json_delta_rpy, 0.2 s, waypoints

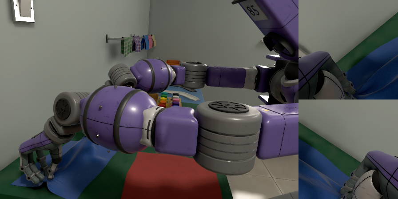R 739 36 54, 3 0 -100, 100 -5 3, 0, tips 15 36 123, 21 47 125, 4 43 123, -13 47 122. L 763 237 35, 2 0 -100, -99 10 -2, 0, tips 16 -32 123, 21 -46 124, 4 -45 124, -13 -47 121. Base. Camera 452 661 385, 14 -95 -29, -99 -16 6

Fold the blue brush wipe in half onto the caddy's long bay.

{"right": {"position": {"x": 0.2, "y": -0.6, "z": 16.3}, "rotation": {"roll": -0.1, "pitch": 0.3, "yaw": -0.4}, "thumb": {"thumb_x": 5.0, "thumb_y": 35.6, "thumb_z": -19.2}, "index": {"index_x": -3.1, "index_y": -24.6, "index_z": -14.2}, "middle": {"middle_x": 1.1, "middle_y": -8.5, "middle_z": -5.4}, "ring": {"ring_x": 0.0, "ring_y": -0.1, "ring_z": 0.0}}, "left": {"position": {"x": 0.1, "y": 0.7, "z": 25.7}, "rotation": {"roll": -0.5, "pitch": -0.2, "yaw": -0.4}, "thumb": {"thumb_x": 4.8, "thumb_y": -39.8, "thumb_z": -20.1}, "index": {"index_x": -2.8, "index_y": 22.5, "index_z": -13.4}, "middle": {"middle_x": 2.2, "middle_y": 11.0, "middle_z": -6.6}, "ring": {"ring_x": 0.0, "ring_y": -0.8, "ring_z": -0.1}}, "base": {"forward": -0.1, "left": -0.1, "turn_left": 0.0}}
